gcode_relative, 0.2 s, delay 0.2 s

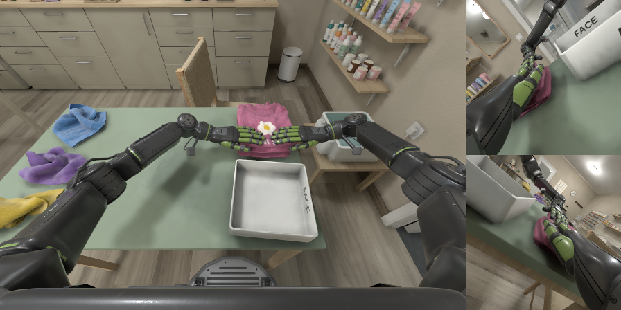R 530 -231 -13, 0 46 -89, 1 89 46, 30, tips 55 104 74, 27 144 96, 4 153 102, -18 145 97, -40 123 85. L 526 -28 -11, 0 -47 -88, 1 88 -47, 29, tips 56 -104 74, 27 -143 97, 4 -153 102, -18 -145 98, -40 -123 85. Base. Head 0 52. Camera 98 -1 521, 61 0 -79, 0 -100 0

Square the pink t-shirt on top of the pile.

T1 G91 G1 X-0.3 Y0.2 Z-2.1 A0.0 B0.0 C0.0 S29.3
T2 G91 G1 X0.3 Y0.2 Z-1.5 A0.0 B0.0 C0.0 S29.3
